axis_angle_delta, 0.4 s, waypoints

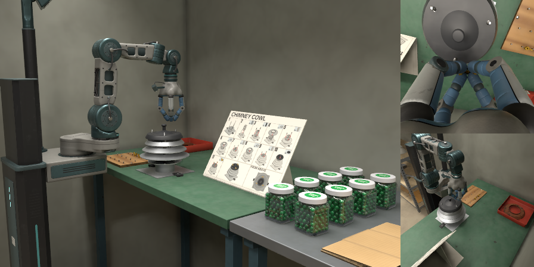R 427 -181 232, 0 1 -100, 57 82 0, 9, tips 0 -14 157, 14 0 157, 0 14 157, -14 0 157. Base. Camera -610 -1707 437, 61 78 -15, 78 -62 -1

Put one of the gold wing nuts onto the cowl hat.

position: 0.4 -2.9 -2.4; rotation: -0.59 -0.17 0.79 1.0; gripper: 0.0; thumb: 0.0 0.4 -0.2; index: -0.8 0.0 -0.4; middle: 0.0 -0.6 -0.3; ring: 0.8 0.0 -0.4
base: 0.0 0.0 0.0
